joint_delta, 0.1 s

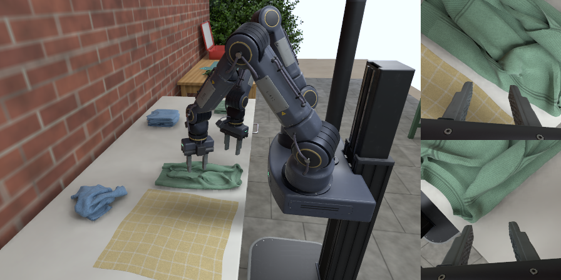R joints -31 33 -4 129 -38 29 3, 329 -77 890, 7 -1 -100, 85 -52 7, 48. L joints -23 40 -6 107 -28 38 -18, 446 86 894, 8 0 -100, -85 -52 -7, 48. Torso joints 530. Base. Camera 225 930 1457, 17 -87 -46, -98 -18 -3

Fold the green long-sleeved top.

R496500507511465492460500 L491474506562466469469500 B500500500
